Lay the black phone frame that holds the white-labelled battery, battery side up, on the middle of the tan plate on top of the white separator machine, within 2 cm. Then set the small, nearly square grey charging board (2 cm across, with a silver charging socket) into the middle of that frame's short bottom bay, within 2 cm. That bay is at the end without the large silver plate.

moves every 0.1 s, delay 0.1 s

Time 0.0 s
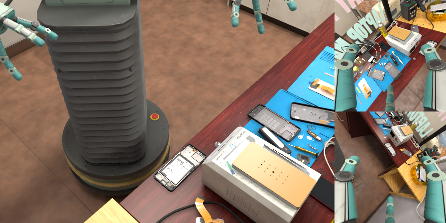C547 R419627422574562473474489404142t500418647i571541647m429541647e326639449 L564621445519557420406488469142t500582647i571459647m429459647e571595560

R499499501 L499498501
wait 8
L499499501t500499500i499501500m501501500
L498503499500499502500t500491500i492505500m508505500
L496507495500497505500t500488500i490506500m510506500
L494514488501493509500t500489500i490505500m510505500
L491520482501490512500t500492500i490505500m510505500
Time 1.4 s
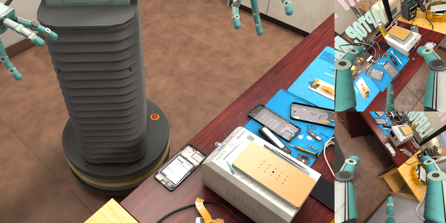C547 R419627422574562473474489404142t500418647i571541647m429541647e326639449 L563623444519558421407485467127t500572647i562464647m438464647e572595558

L487527475502488515500t500494500i490506500m510505500
L482529472503486516500t500495500i491505500m509505500
L477530471504485517500t500495500i497502500m503502500
L472530472505484516500t500493500i498502500m503502500
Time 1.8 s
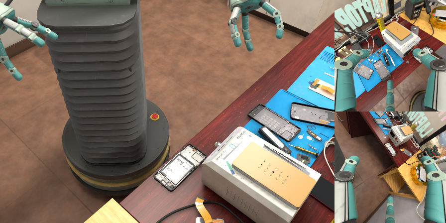C547 R419627422574562473474489404142t500418647i571541647m429541647e326639449 L559633435519564425417470453105t500563647i551470647m449470647e578598544

L467529474506484516500t500501500i495503500m505503500
L463528477507484515500t500493500i484509499m516510499
L460526483508483514500t500497500i500500499m499500500
L459525486509483512500i504497500m495498500
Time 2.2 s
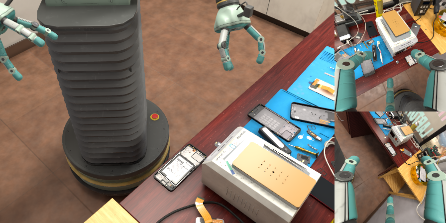C547 R419627422574562474474489404142t500418647i571541647m429541647e326639449 L549642427519572433432460438093t500560647i545474647m455474647e583606520

L463523485510482511500
L468521480511482511500
L473518475511481510500e479517431
L475516472511481509500i501500500e476508436
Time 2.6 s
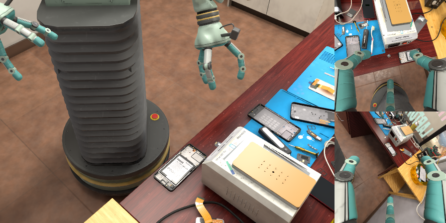C547 R419627422574562473474489404142t500418647i571541647m429541647e326639449 L535653420521583449457461419097t500557647i549471647m451472647e579617493

L476514470511482507500e475499441
L477514469512482506500e472494444
L477514469512481505500e470491447
L478514468511480505500e467490450
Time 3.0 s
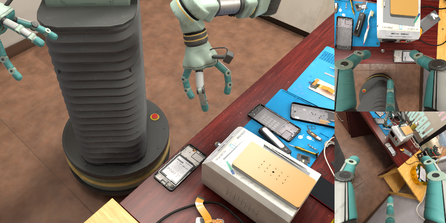C547 R419627422574562473474489404142t500418647i571541647m429541647e326639449 L527659409523592467480471406097t500557647i549472647m451472647e570618472

L478516469511480504500e467489454
L479518469512481503500e463489455
L480523471513481501500e460494457
L481526471513482500500e456497458
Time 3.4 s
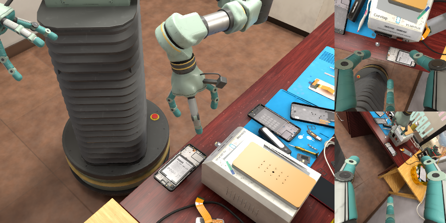C547 R419628422574562474474489404142t500418647i571541647m429541647e326639449 L519666399524596487504485401097t500557647i549472647m451472647e559614456

L483535474515483499500e452509460
L486543478516485499500
L490548484517489499500
L495549489515492499500
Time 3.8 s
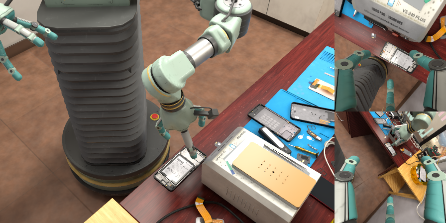C547 R419628422574562473474489404142t500418647i571541647m429541647e326639449 L514676391526596508523502403097t500557647i549472647m451472647e542615442

L498541494512496499500
L500530498508498499500
L500515501
L501505501501500500500
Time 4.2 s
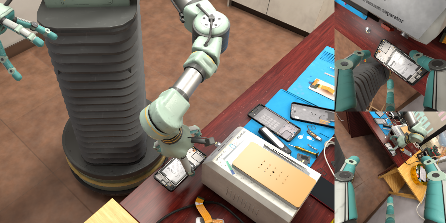C547 R419627422574562474474489404142t500418647i571541647m429541647e326639449 L512693388526593527530518406097t500557647i549472647m451472647e529623435

L500500501500500500500
L500499501
hold
hold
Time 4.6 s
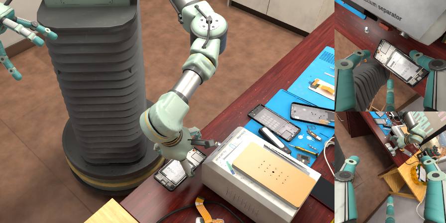C547 R419627422574562473474489404142t500418647i571541647m429541647e326639449 L512693388526593527530519407097t500557647i549472647m451472647e528624434

hold
L501498502
L501497502
hold
L500498502
hold
